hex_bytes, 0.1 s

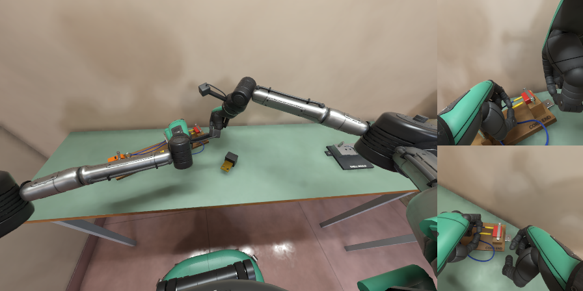R -14 398 402, -28 91 -30, -19 26 95, 5, tips 18 33 106, 18 61 108, 6 43 74, -10 40 66, -21 40 59. L -112 414 406, 2 87 48, 44 43 -79, 0, tips 18 -37 107, 19 -52 109, 7 -45 62, -10 -43 56, -22 -41 51. Base. Head -11 40. Camera 459, 2 76 65, 100 -3 0

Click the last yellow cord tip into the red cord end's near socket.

800800800800800800F37800800800800800800800800800800800800800800800817801804800800800FFF800800800800800800800800800800800800800800800800800800800800
